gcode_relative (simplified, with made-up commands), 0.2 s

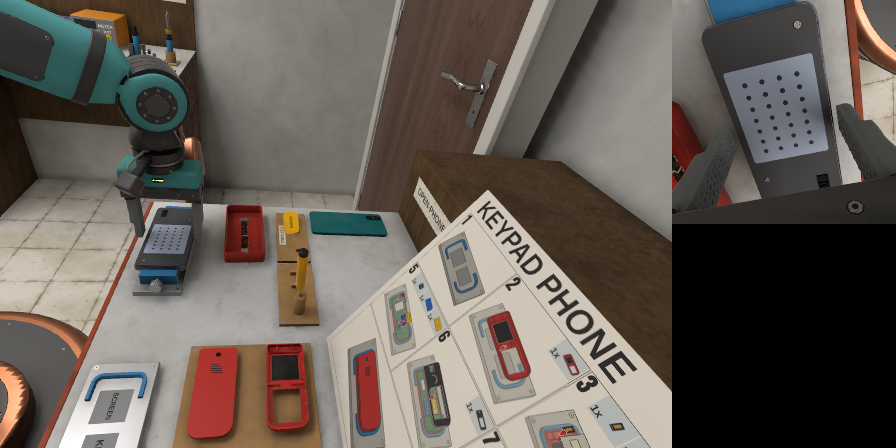R 406 197 45, 0 0 -100, -99 -15 0, 79. Camera 628 -303 450, 8 82 -57, 99 1 15

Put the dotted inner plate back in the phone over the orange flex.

G91 G1 X0.1 Y-0.3 Z2.0 A0.0 B0.0 C0.0 S85.4
